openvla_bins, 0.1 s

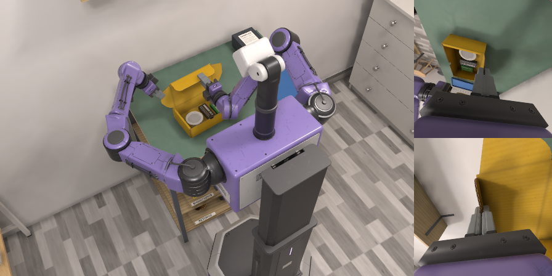R -24 -258 1764, -55 -69 47, 3 55 84, 6. L -195 -182 1758, 49 34 81, -55 -60 58, 2. Base. Camera 1475, -6 -59 -81

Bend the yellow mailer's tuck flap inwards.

129 127 125 115 135 124 0 129 129 127 131 127 129 0 128 128 128
